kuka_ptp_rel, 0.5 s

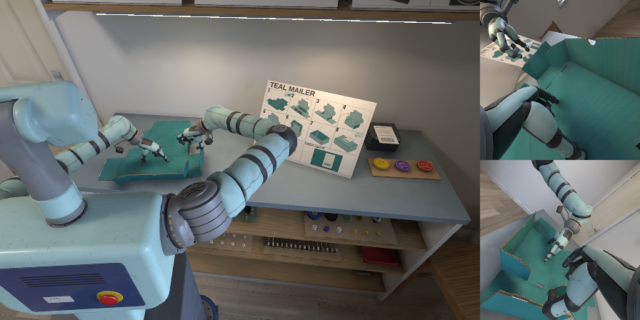R joints 74 62 -76 92 126 -45 -28, 527 -141 103, 5 12 -99, 33 93 13, 30, tips 13 10 91, 13 70 91, 5 37 62. L joints 62 19 -42 54 107 -83 -37, 555 20 11, 0 -1 -100, 1 100 -1, 60, tips 13 11 102, 13 -87 104, 5 -37 63. Torso joints 279. Base. Camera -272 -305 820, 71 -3 -71, -5 -100 -1

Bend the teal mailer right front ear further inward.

R: PTP_REL {A1 8.28, A2 6.57, A3 -12.96, A4 16.91, A5 -40.40, A6 15.63, A7 49.42}
R: GRIP(31.2)
L: PTP_REL {A1 0.03, A2 -0.04, A3 0.00, A4 -0.09, A5 0.00, A6 0.00, A7 -0.04}
L: GRIP(45.2)
L: SET_thumb({thumb_x 0.8, thumb_y 1.0, thumb_z -0.7})
